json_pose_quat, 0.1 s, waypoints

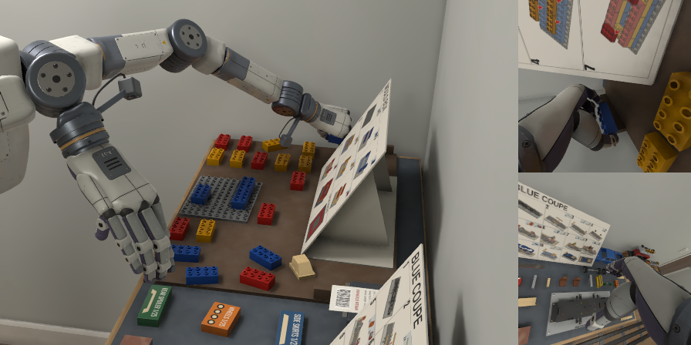R 621 -65 1225, 0 0 -100, 100 0 0, 96, tips 15 -12 123, 21 106 124, 4 106 125, -13 107 122, -28 104 102. L 273 967 921, -19 71 -68, -97 -26 -1, 39, tips 15 -10 124, 15 -83 125, 6 -44 65, -10 -41 58, -21 -41 52. Base. Camera 1239 -589 1742, -56 70 -45, 77 63 2
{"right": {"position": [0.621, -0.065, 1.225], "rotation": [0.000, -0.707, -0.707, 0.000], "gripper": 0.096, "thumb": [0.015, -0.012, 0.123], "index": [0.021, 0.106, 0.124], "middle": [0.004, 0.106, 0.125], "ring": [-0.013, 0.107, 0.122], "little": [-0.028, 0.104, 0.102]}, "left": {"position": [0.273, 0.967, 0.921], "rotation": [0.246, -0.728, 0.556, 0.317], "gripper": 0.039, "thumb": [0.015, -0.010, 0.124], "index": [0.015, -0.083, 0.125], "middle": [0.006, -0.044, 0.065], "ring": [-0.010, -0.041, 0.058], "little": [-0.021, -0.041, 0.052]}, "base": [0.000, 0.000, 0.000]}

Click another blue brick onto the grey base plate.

{"right": {"position": [0.621, -0.065, 1.223]}, "left": {"position": [0.275, 0.958, 0.928], "rotation": [0.246, -0.726, 0.554, 0.325], "gripper": 0.024, "thumb": [0.015, -0.019, 0.124], "index": [0.016, -0.074, 0.125], "middle": [0.006, -0.044, 0.064]}}
